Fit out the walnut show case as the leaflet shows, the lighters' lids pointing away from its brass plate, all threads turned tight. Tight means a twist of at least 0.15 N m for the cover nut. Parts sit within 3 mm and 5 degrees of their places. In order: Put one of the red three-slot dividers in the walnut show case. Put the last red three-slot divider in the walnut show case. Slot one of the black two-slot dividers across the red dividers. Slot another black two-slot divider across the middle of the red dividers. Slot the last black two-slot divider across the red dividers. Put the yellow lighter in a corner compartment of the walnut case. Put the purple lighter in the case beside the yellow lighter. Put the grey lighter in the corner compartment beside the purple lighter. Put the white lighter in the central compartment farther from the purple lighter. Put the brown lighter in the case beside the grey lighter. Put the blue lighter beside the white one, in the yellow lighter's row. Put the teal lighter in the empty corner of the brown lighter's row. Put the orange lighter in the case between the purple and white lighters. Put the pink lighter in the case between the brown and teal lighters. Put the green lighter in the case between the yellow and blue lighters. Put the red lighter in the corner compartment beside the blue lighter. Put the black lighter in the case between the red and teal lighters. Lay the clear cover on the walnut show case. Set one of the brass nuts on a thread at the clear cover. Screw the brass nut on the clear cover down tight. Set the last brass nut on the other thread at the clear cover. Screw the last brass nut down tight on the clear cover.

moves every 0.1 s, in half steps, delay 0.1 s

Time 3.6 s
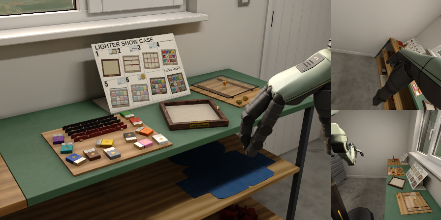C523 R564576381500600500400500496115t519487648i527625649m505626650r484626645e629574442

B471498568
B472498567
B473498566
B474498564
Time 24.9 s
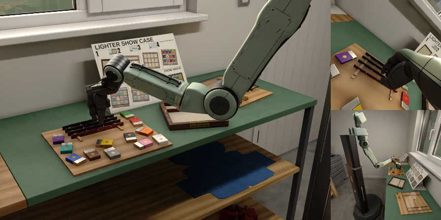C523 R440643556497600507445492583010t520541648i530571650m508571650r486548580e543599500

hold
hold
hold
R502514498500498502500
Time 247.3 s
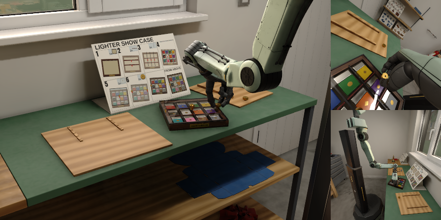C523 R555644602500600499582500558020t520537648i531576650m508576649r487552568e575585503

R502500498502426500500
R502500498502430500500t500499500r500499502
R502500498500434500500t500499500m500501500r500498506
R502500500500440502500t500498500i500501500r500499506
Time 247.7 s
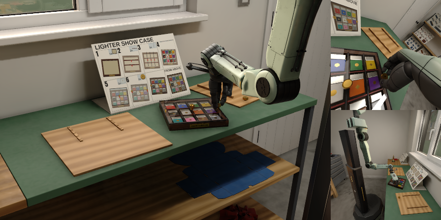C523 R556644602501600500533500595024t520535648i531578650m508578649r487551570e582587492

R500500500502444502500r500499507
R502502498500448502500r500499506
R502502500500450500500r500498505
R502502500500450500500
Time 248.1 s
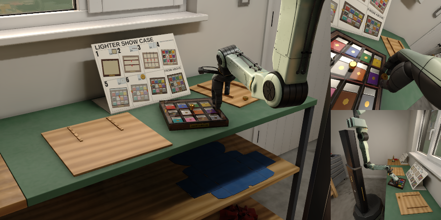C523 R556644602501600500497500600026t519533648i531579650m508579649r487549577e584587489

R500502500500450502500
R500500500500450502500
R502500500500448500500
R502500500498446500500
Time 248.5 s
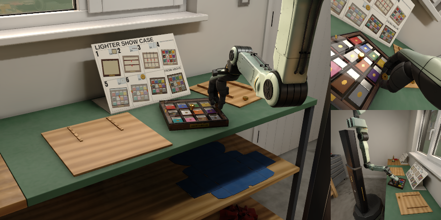C523 R556644602501600501459500591026t519533648i531579650m508579649r487548579e584587491

R502500502498444500500
R500500502498440500500
R500500500498436500500
R502500500498428500500
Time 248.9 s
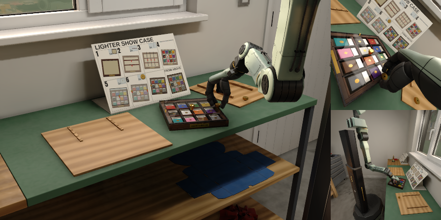C523 R556644602501600501424500565027t519533648i531579650m508579649r487548579e584586501

R502500502498422500500
R500500502498418500500
R500500502498414498500
R500500500498410498500
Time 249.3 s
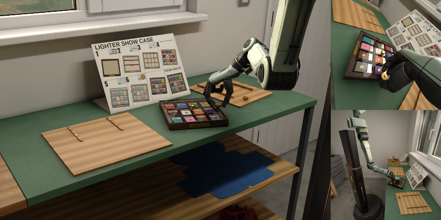C523 R556644602501600501400500502027t519533648i531579650m508579649r487548579e585581520

R500500500498408498500
R500500500496406498500
R500498502496410498500
R500498500498438498500t500501500
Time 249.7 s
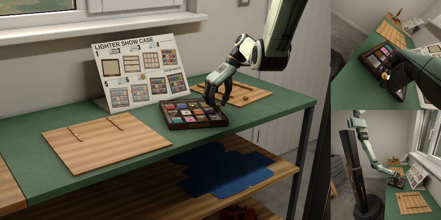C523 R556645602500600501422500438027t519533648i531579650m508579649r487548579e582571541

R500498498498472498500t501508498i499497499m500497499r500500499
Rt500502500i500498500m500498500r500500501
Rt500505499i500498500m500498500r500501500
R500500500500500498500t501513497i500495499m500495499r500501497
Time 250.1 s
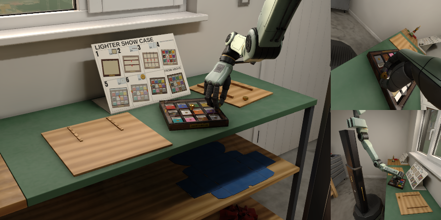C523 R556644602500600500430500428022t519536648i531577649m508577649r487548579e580568544

Rt502522493i499491497m500491496r500500496
Rt502516495i499493498m500494497r500500496
Rt502518494i498492498m500495498r500500497
R498500496i498491497m500495498r500500497
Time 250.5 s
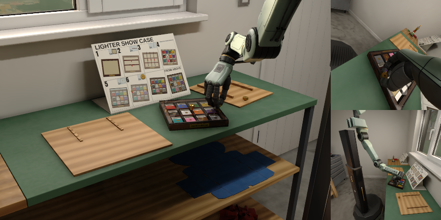C523 R556644603500600500430501428016t520540647i531576649m508574648r487549575e580568544

Rt502520493i498489497m500493498r500500497
R498500498500504500500t502521493m500492498r500501497
R498500498500534500500r500501497
R498498496500568500500r500501497
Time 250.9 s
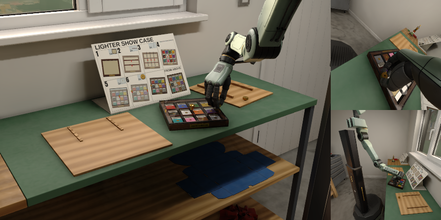C523 R556644603501600500427501431016t520540647i530575649m508573648r487549571e581570542

R500498496500584500500
R498500496500588500500r500501498
R498500496502590500500
R498498496502590502500
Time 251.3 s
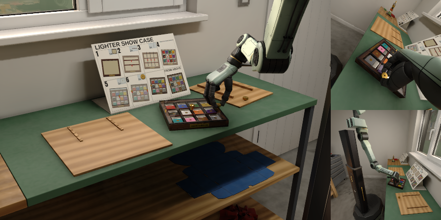C523 R557644602502600499400502496015t519539648i530574649m508573649r487551568e585580523

R496498498502586502500i499491497r500501499
R496500498502582500500
R496500498502578500500
R496500498504574500500
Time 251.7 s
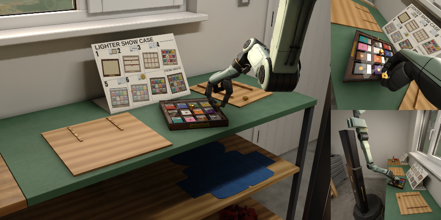C523 R557644602501600499413502549015t518539648i531574649m508573649r487552567e584585504

R496500498504568500500
R496500500502562502500
R496500500502558502500t506521493
R496500500502554500500
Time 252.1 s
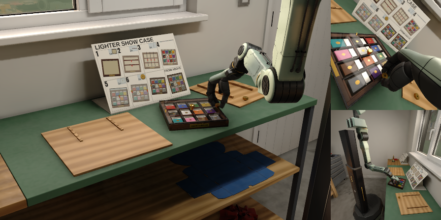C523 R556644601500600499451501587015t518539648i531574649m508573649r487552567e584587492

R496500500502552500500
R496500500502550500500
R496500502502548500500
R496500502502550500500
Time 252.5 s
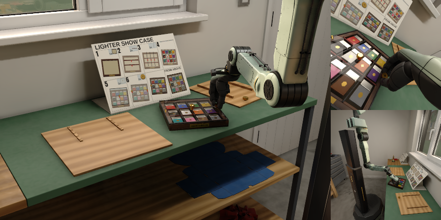C523 R556644601500600500483500598015t519539648i531573649m508573649r487552567e584587488

R496500502500550500500
R496500502500552500500
R496500502500556498500
R496498502500558498500
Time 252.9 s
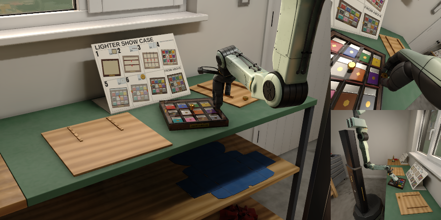C523 R556644601500600500521500598015t519539648i531574649m508573649r487552567e582587491

R496498502502562500500
R496500502502568500500
R496500502500574500500
R498498504500578500500
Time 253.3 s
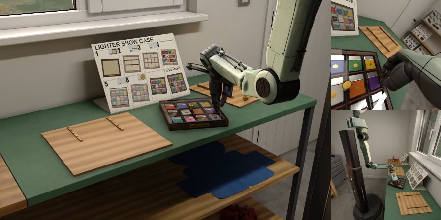C523 R556644601500600500570500571015t520540648i531574649m508574649r487552567e577586500

R498498504500582498500
R498498504498584498500
R498500504498586500500
R498500504500582500500
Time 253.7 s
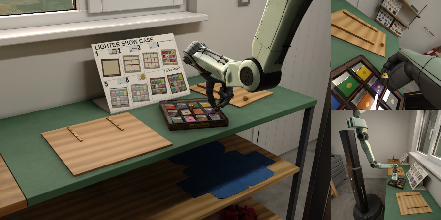C523 R556645602500600500599500516015t520540648i531574649m508574649r487552567e567580517

R500500502500552498500
R500500502498520498500t504521493m499491496
hold
hold
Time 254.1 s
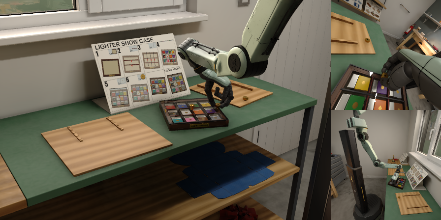C523 R555644602501600500600499493015t520540648i531574649m508574649r487552567e564577524

R500500500500496502500t502512497i499495499m500495498
R500500500500488502500t500501500i500499500m501500500
R500500500500462500500t499499500i500500499m501501500
R500498500500434500500i500500499
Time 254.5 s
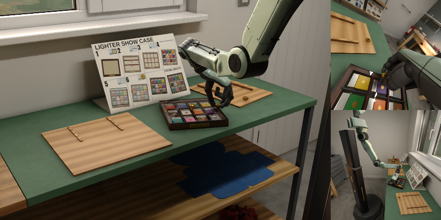C523 R555644602500600500600500501017t520539648i531575649m508575649r487552567e565579520

R500498500500418500500t500500499i500501500m500501500
R500500498502414500500t500499500
R502500498502416500500t500499500i500502501m500501500
R502500498502420500500t500499500i500501500
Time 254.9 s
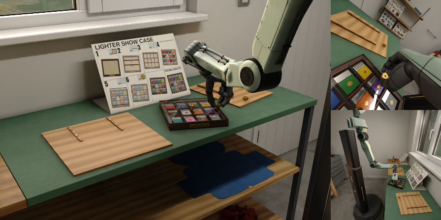C523 R555644602501600499582500558020t520537648i531577649m508577649r487552567e575585503

R502500500502426502500i500499500
R502500500500430502500
R502500498500434500500
R500500500502440502500
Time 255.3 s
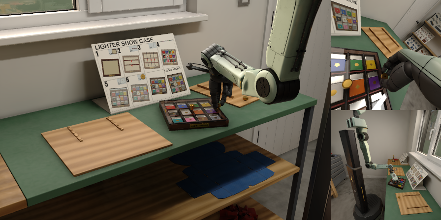C523 R556644602501600499533500595022t520536648i531576649m508577649r487552567e582587492

R500500500502444502500
R502500500500448502500
R502500500500450502500
R502502500500450502500
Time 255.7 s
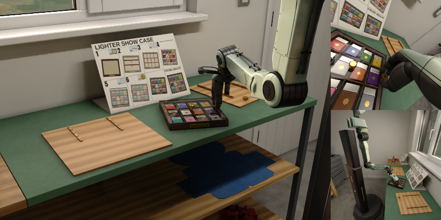C523 R556644602501600500497500600022t520536648i531576649m508577649r487552567e584587489

R502502500500450500500t499502500
R500500500500450500500
R500500500500448502500t499502499
R500500502498446502500
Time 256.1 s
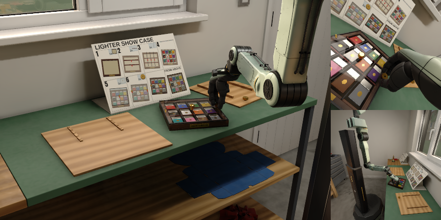C523 R556644602501600500459500591021t520536648i531576649m508577649r487552567e584587491

R502500502498444500500
R502500502498440500500
R500500502498436500500
R500500502498428500500
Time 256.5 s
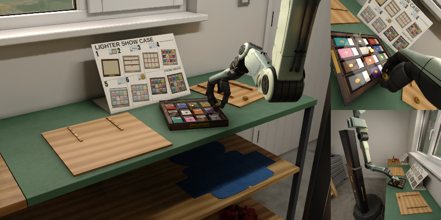C523 R556644602501600501424500565021t520536647i531576649m508577649r487552567e584586501

R500500502498422500500
R500498502498418500500
R500498502496414500500t500502500
R498500502496410500500
